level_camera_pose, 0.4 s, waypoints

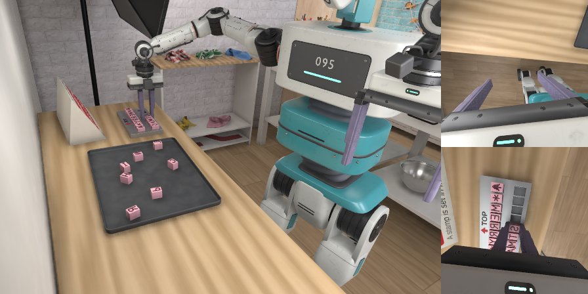R -269 498 1157, 0 100 0, 88 0 47, 27. L 303 275 443, 0 100 0, -68 0 73, 128. Base. Camera 530, 3 48 88, 100 -6 0
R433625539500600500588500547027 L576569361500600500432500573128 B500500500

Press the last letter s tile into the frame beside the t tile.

R433624539500600500588500548038 B499500500
